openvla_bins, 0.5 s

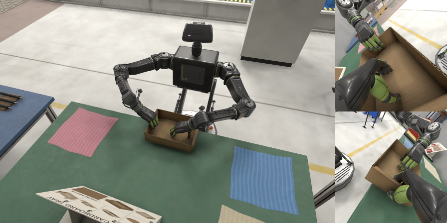R -101 73 1276, 3 69 72, 95 20 -23, 4, tips 16 47 122, 21 65 124, 4 66 123, -12 66 121, -27 69 109. L 81 137 1234, 1 68 73, 95 23 -23, 68, tips 14 -3 124, 21 -85 125, 4 -86 124, -13 -89 122, -27 -90 109. Base. Camera 1014, -2 -68 -73

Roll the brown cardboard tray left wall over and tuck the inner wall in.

128 127 127 131 125 133 0 128 128 128 128 128 128 128 128 128 128 129 129 127 129 128 128 124 124 128 128 128 175 128 128 128 128 128 128 128 128 128 128 128 128 128 128 128 128 128 128
